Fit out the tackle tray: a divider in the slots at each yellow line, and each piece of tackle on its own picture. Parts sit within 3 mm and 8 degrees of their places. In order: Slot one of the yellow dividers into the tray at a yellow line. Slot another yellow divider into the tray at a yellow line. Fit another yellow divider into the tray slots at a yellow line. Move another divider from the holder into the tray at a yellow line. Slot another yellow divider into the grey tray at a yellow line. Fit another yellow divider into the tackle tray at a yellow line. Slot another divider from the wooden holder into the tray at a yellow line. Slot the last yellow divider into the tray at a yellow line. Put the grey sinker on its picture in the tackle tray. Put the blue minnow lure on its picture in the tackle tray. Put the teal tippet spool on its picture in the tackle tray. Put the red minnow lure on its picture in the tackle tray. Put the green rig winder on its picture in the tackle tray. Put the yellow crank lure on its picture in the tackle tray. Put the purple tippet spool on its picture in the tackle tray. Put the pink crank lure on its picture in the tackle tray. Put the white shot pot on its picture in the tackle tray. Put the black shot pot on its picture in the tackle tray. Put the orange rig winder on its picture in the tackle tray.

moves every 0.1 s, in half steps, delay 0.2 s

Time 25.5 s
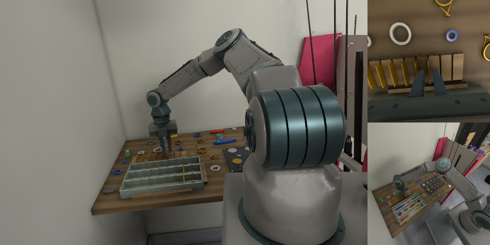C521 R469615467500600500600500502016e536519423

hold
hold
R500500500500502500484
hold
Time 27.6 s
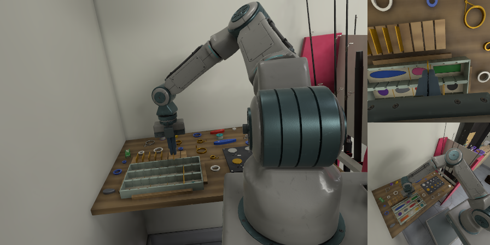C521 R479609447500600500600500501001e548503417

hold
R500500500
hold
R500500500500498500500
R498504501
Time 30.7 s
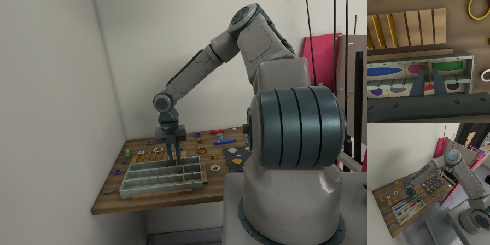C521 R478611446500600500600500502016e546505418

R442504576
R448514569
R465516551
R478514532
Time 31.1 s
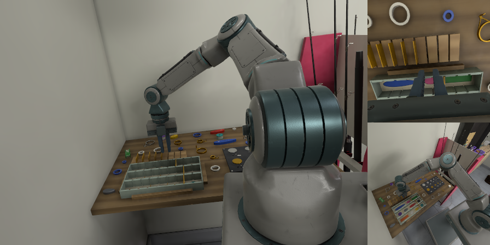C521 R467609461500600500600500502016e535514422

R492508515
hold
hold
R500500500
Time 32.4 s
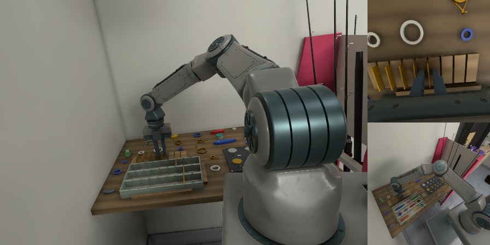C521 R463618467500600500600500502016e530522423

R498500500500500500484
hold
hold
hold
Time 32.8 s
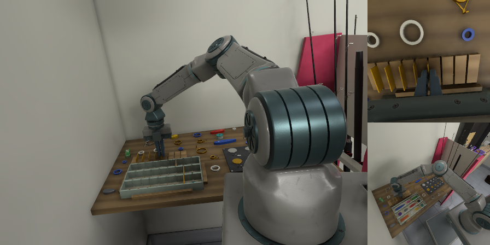C521 R463618467500600500600500502001e530522423

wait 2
R500488500
R500474500
R500460500
R501454496
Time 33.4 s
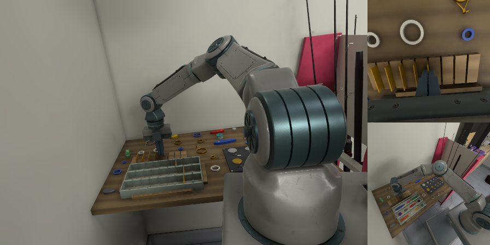C521 R463617467500600500600500502001e530520423

R504456484
R506464467
R512474437
R518482412
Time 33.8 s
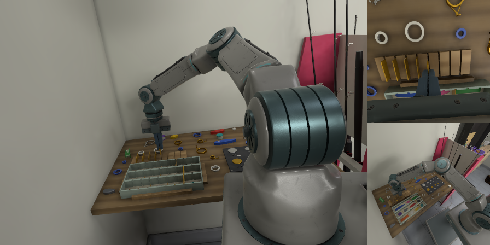C521 R463608464500600500600500502001e533513421

R520490394
R522500388
R520510386
R521514390
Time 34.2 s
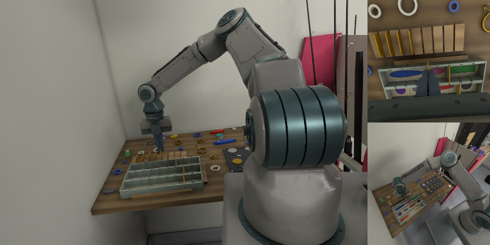C521 R467605445500600500600500502001e540502417

R519518398
R515520413
R512516437
R507512463
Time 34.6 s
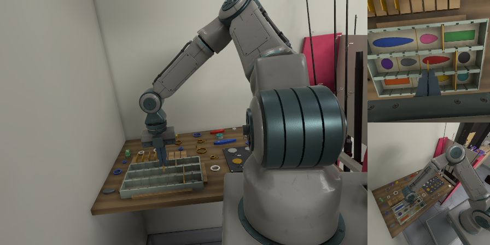C521 R471608423500600500600500502001e540494414

R502506482
hold
hold
hold
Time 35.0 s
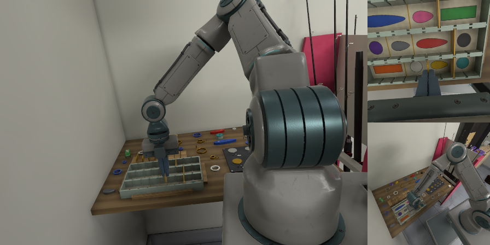C521 R473610416500600500600500502001e539493413

R500502500
R496504499
R496508499
R498510500
R500512500
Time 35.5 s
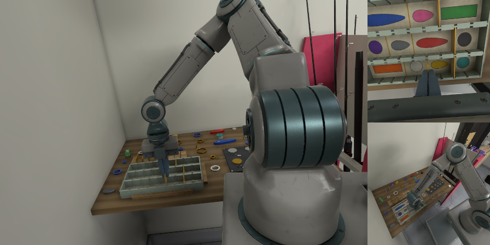C521 R472611416500600500600500502001e539494414

R500512500
R500512500
R500510500
R500510500
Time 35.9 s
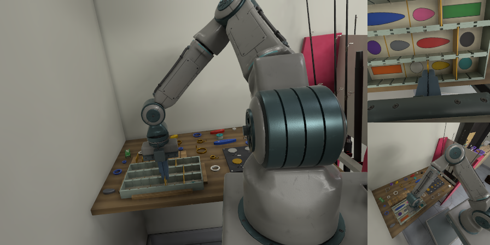C521 R472613416500600500600500502001e538496415

R498512500
R498512500
R500512500
R502512500
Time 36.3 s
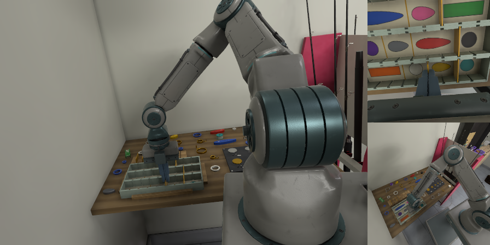C521 R472616416500600500600500502001e537497416

R500512500
R500508500500500500515
R500504500
hold
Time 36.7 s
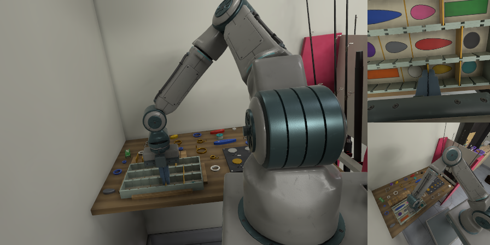C521 R472618416500600500600500502001e536499416

hold
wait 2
R500492500
R500484500
R500474500
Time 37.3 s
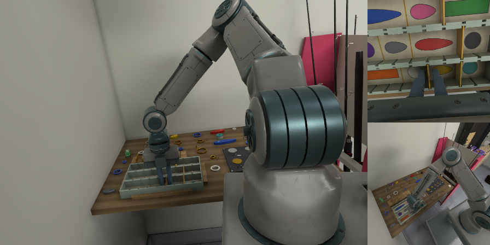C521 R472618416500600500600500502016e536499416

R500468502
R496464516
R490462533
R482470566
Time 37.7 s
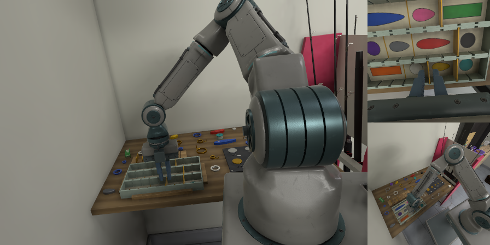C521 R472612417500600500600500502016e538495414

R473480590
R468492605
R466500611
R466508613
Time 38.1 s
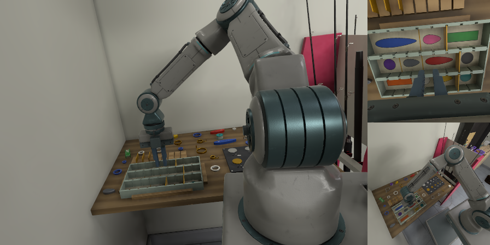C521 R467607434500600499600500502016e538500417

R466516611
R469520601
R472520586
R481516561
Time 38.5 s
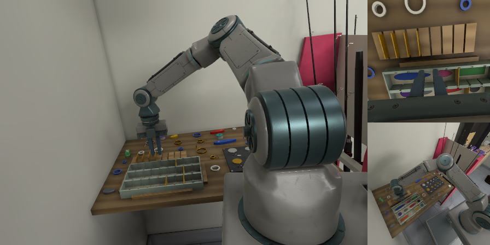C521 R459609457500600499600500502016e531513421

R488512538
R496506517
hold
hold
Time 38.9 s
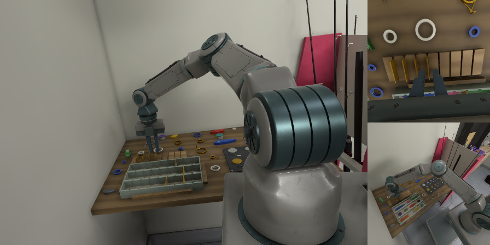C521 R456612467500600499600500502016e525520422

hold
R500510500
R498520500
R498526500
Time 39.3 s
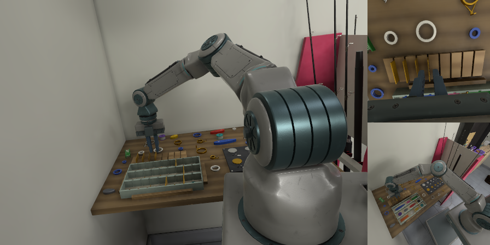C521 R456612467500600500600500502016e525520422

R500526500
R502518500
R500510500
R500504500
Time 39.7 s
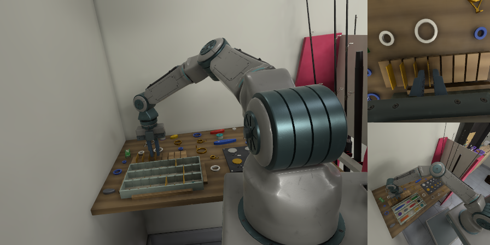C521 R456617467500600500600500502016e525523423

hold
R500500500500500498484
hold
R500498500500500500500
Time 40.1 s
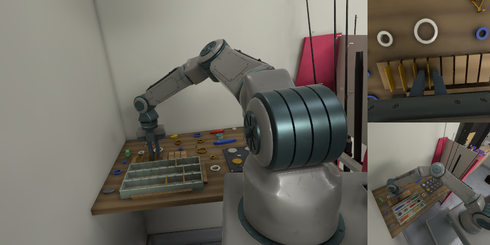C521 R456618467500600500600500502016e524524423

hold
hold
hold
hold
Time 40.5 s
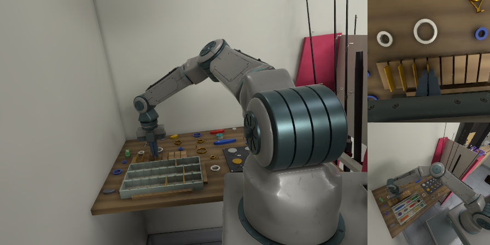C521 R457618467500600500600500502001e524524423

hold
R500488500
R500476500
R500460500
R499454496
R503460486
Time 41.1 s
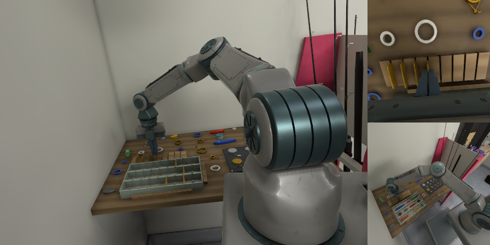C521 R456613467500600500600500502001e525521423

R511472472
R519482447
R527490426
R528502420
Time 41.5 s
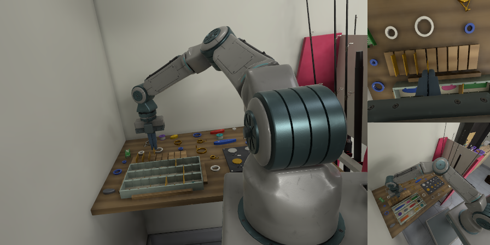C521 R459607461500600500600500502001e529513421

R526514430
R519518449
R512514468
R508508485
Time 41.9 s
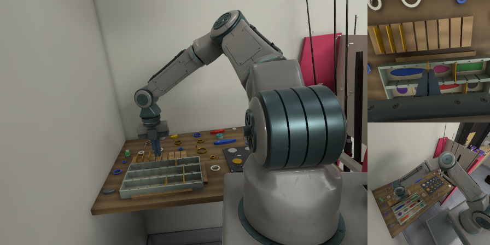C521 R464609446500600500600500502001e535506419

R503502497
hold
hold
R498502500
R496504501
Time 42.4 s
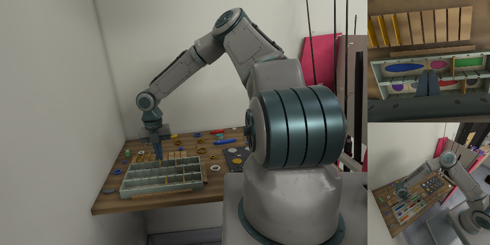C521 R465610444500600500600500502001e536506419

R494508500
R496510501
R498512500
R500512500
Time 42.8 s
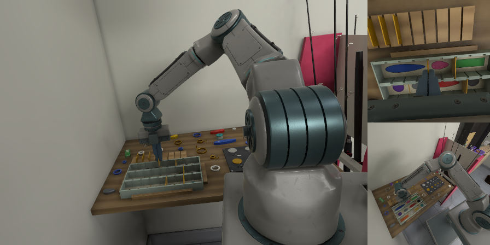C521 R464611444500600500600500502001e535507420

R500512500
R500510500
R500510500
R500512500
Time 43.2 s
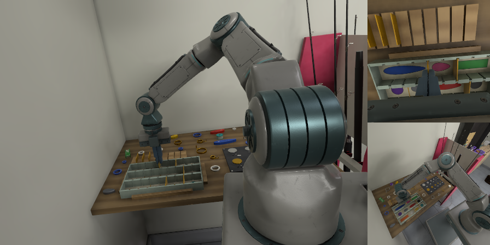C521 R464614444500600500600500502001e535508420

R500512500
R500512498
R500512498
R500512500
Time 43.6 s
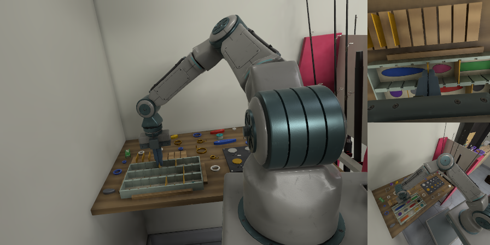C521 R464616445500600500600500502001e534510420

R500508502500502500515
R500504500
hold
hold
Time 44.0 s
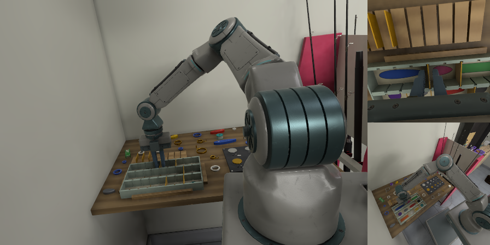C521 R464618445500600500600500502016e534511421

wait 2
R500492500
R500484500
R500474500
R500468502
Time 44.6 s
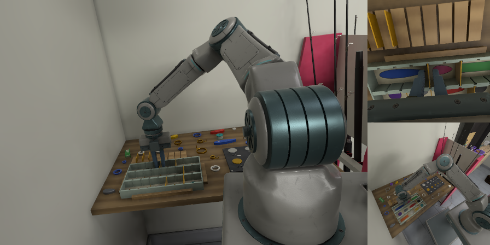C521 R464617444500600500600500502016e534511421

R493468513
R483470529
R467478551
R454490571
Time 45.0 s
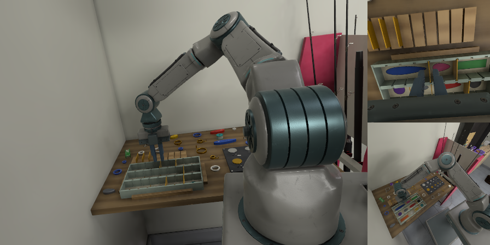C521 R462610447500600500600500501016e534508420

R450504576500498500500
R454514569
R469516550
R482514531
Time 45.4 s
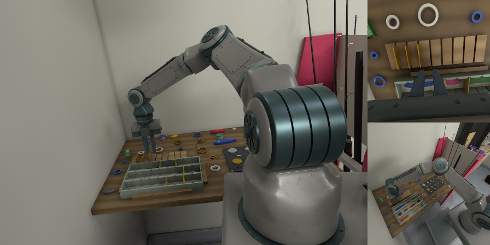C521 R454609460500600499600500502016e526515421

R492508517
hold
hold
hold
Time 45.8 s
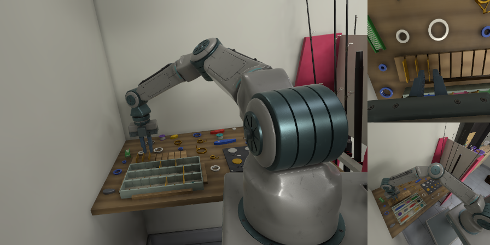C521 R450612466500600500600500502016e519522422

R502508500
R502518500
R500526500500502500500
R500526500
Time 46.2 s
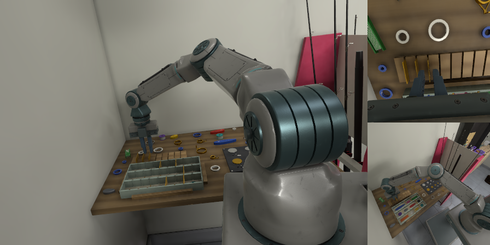C521 R450614466500600500600500502016e519523422

R500520498
R500510500
hold
hold
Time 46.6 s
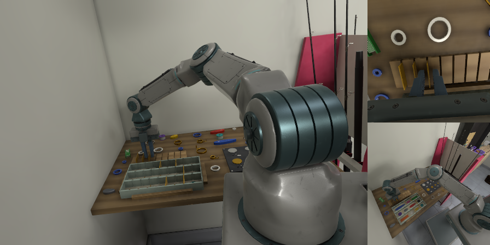C521 R450618466500600500600500501016e519525422

R500500498500500500484
hold
R500500500
hold
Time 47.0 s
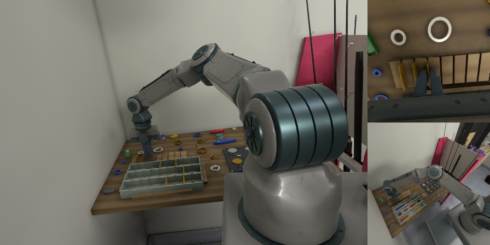C521 R450618466500600500600500502001e519526422

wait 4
R499500498
hold
hold
hold
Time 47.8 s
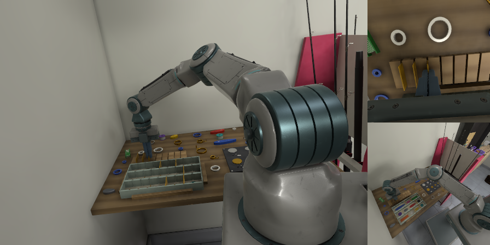C521 R450618466500600500600500501001e519526422

R500490500
R500476500
R500460500
R500454498
R506458485
